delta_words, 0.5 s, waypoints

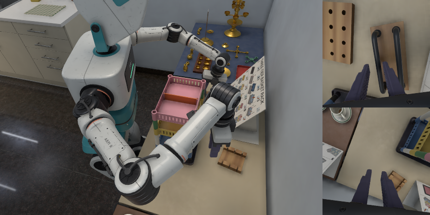R 146 648 397, 0 100 0, 3 0 100, 24. L 218 894 924, -24 97 2, 97 24 -9, 33. Base. Camera 969, -4 73 68, 100 5 0

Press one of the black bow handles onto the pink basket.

R right 0 L right 1 down 21 tipaway 0
